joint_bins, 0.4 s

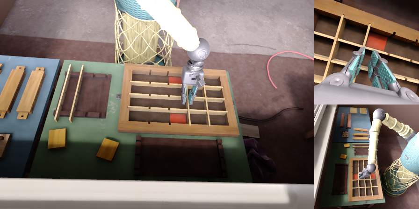R joints 122 10 45 106 91 49 102, 750 43 75, 35 -7 -93, -21 -98 0, 20. Torso joints 650. Camera 1185 -270 836, -48 19 -86, 21 97 10

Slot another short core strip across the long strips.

138 149 118 148 118 123 126 53 128
